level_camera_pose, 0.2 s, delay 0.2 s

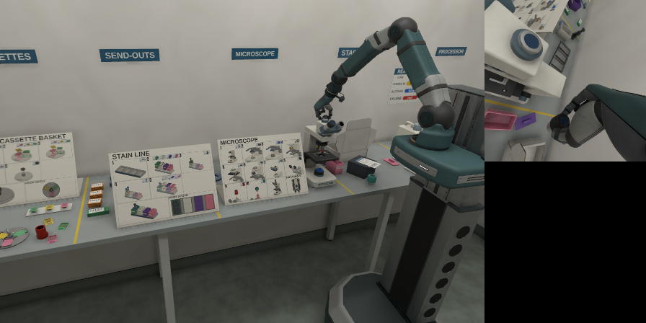R 452 494 1590, 42 86 31, -90 35 25, 14, tips 15 25 124, 16 65 125, 6 45 62. Base. Camera 796, 1 43 90, 100 -3 0
R613623648542586531410535525014t500500500i500500500m500500500 B500500500

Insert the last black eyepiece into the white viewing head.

R613616638541581543411545500001t503524493i503478492
